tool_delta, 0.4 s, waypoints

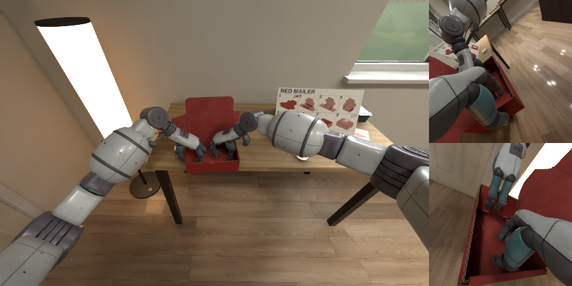R 39 609 568, 1 100 0, -94 1 34, 42, tips 22 27 153, 30 89 154, 6 90 154. L -111 573 513, -2 100 8, -100 -2 -5, 46, tips 21 -24 153, 29 -91 155, 6 -92 155. Base. Head 0 43. Camera 1412, 0 68 73, 100 0 0

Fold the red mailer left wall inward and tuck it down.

R500498510501500500499t500500500i500500500m500500500 L502511521489491497501t500500500i500500500m500500500 B500500500 E500500
